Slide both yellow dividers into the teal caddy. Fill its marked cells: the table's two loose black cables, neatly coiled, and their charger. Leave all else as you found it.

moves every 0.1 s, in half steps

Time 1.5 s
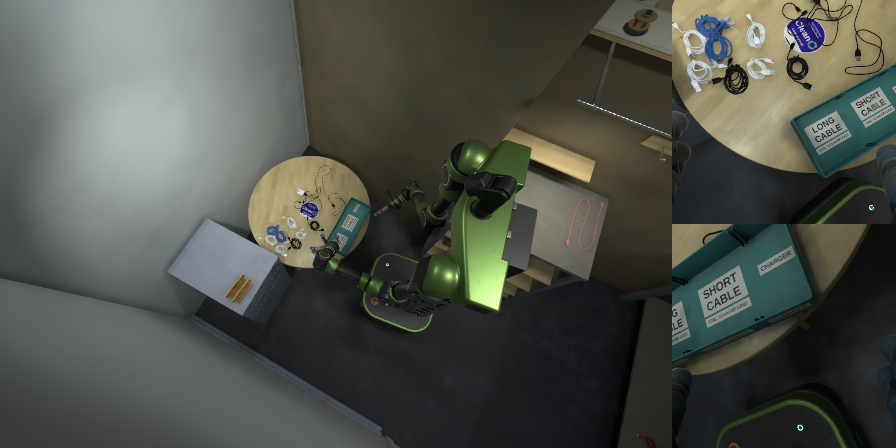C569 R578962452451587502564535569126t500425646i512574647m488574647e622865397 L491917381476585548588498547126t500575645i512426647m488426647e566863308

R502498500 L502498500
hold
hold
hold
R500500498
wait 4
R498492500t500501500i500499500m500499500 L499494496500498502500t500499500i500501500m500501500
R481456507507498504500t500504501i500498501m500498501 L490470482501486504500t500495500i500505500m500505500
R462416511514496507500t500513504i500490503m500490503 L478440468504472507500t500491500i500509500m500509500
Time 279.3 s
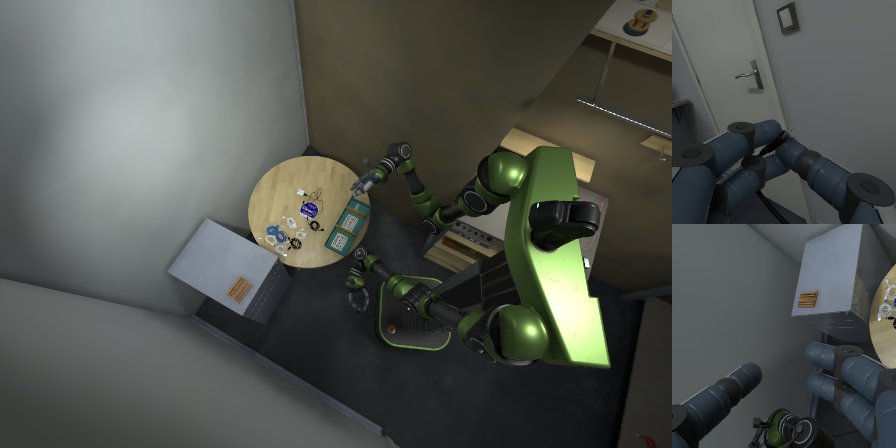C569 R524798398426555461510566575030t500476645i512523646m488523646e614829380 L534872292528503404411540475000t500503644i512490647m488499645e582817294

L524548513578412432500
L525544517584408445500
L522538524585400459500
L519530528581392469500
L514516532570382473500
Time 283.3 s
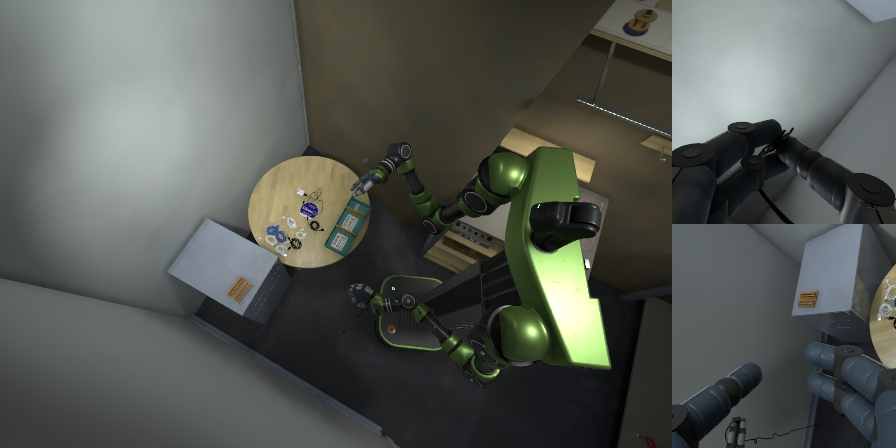C569 R524798398426555461509565575030t500476645i512523646m488523646e614829380 L521846307411497546458546421000t500504645i512490648m488498646e636824233

Lt500494497
Lt500492496i500510496m500505498
Lt500491495i500511495m500506497
hold
Lt500494497i500509496m500503498
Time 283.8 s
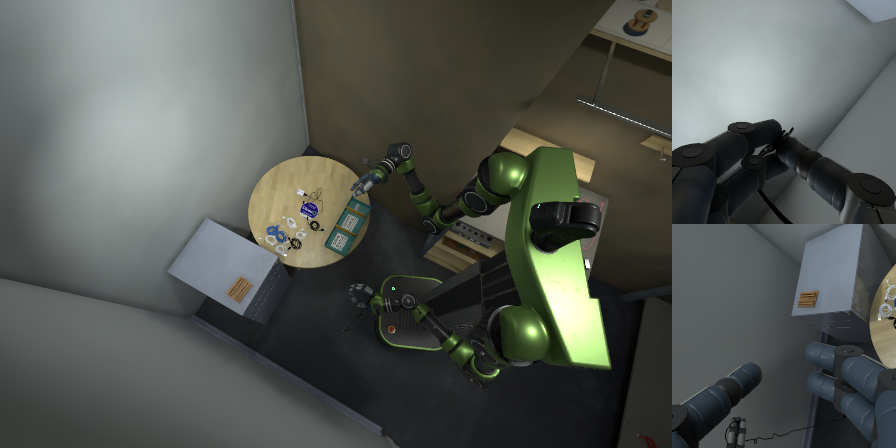C569 R524798398426555461509565575030t500476645i512523646m488523646e614829380 L521846307411497546458546421000t500503644i512490647m488499646e636824233

Lt500495498i500508497m500503499
hold
L501500498491496504500
L498502492458480520500t500493497i500509496m500504498
L497500488422462535500t500492496i500510496m500505497
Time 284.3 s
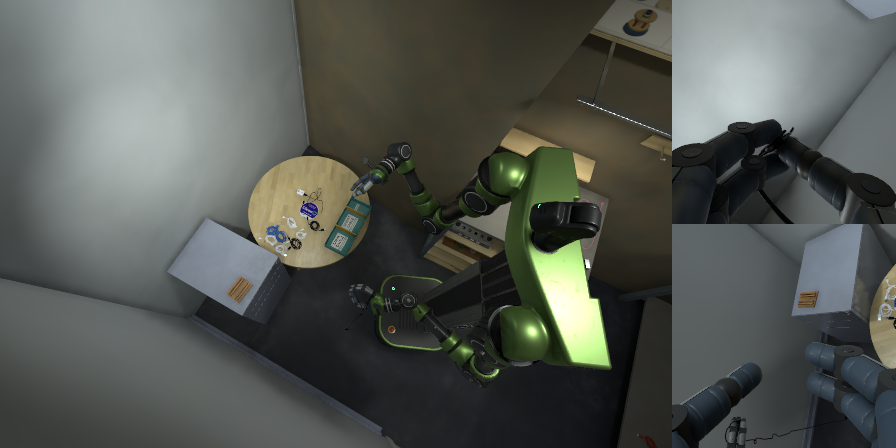C569 R524798398426555461509565575030t500476645i512523646m488523646e614829380 L521846307411497545459543420000t500504645i512490647m488498646e634824233

L497500488393450542500t500491496i500511496m500506497
L499498488381448534500t500490495i500512495m500507497
L499500488374448522500t500488494i500513494m500508496
L501502485371448510500t500487493i500514494
L502506483370448498500m500508496
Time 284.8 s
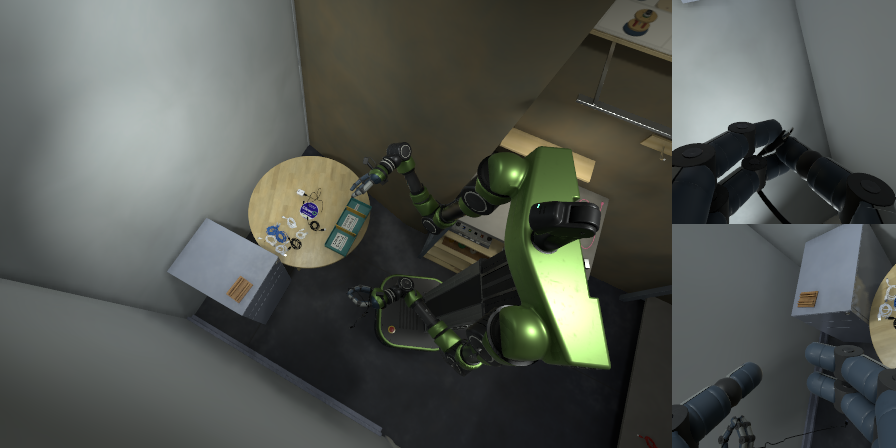C569 R524798398426555461510565575030t500476645i512523646m488523646e614829380 L520847304401500510491455411000t500503644i512490647m488499645e622829244

L504508483372448487500
L504508483373448477500
L504508481376446470500
L506510480379442465500
L509512479380438463500
